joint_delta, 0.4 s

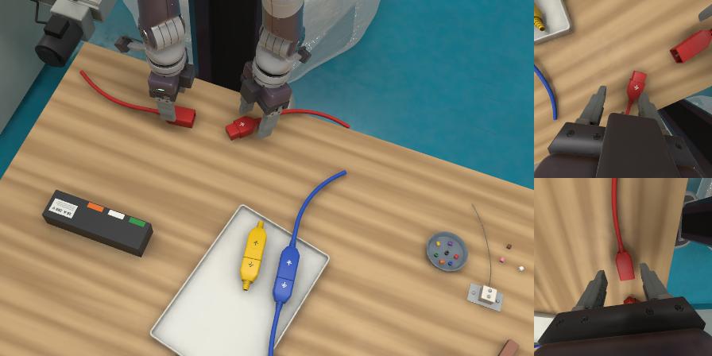R joints -28 52 20 108 -14 -1 -45, 345 -34 71, 1 1 -100, -100 5 -1, 59. L joints -6 48 30 116 -15 -26 -29, 353 134 70, 19 -13 -97, -75 -66 -6, 58. Torso joints 851. Camera 1017 211 1163, -44 -3 -90, -17 98 5

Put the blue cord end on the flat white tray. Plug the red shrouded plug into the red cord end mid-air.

L501504515522429466519500
